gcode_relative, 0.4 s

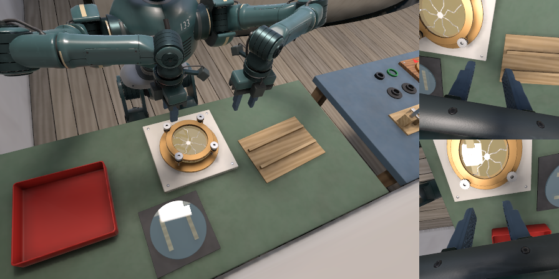R 365 -69 1105, 0 0 -100, 100 6 0, 41. L 413 142 1113, 0 -2 -100, 7 100 -2, 41. Base. Camera 785 -196 1652, -45 30 -84, 39 91 11

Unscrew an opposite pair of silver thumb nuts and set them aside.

T1 G91 G1 X-26.5 Y-16.6 Z7.8 A-0.4 B-0.5 C-45.3 S40.5
T2 G91 G1 X4.3 Y-23.8 Z0.0
